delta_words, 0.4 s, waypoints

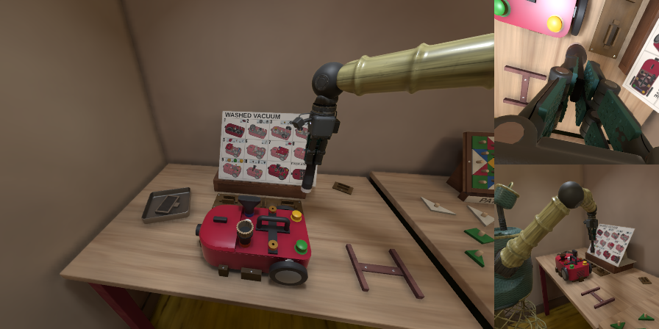R 217 283 503, 1 100 1, 13 -1 99, 10. Base. Camera 625, 0 52 85, 100 0 0

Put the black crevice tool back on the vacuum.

R left 151 up 4 near 67 tipleft 1 close 2 B500500500
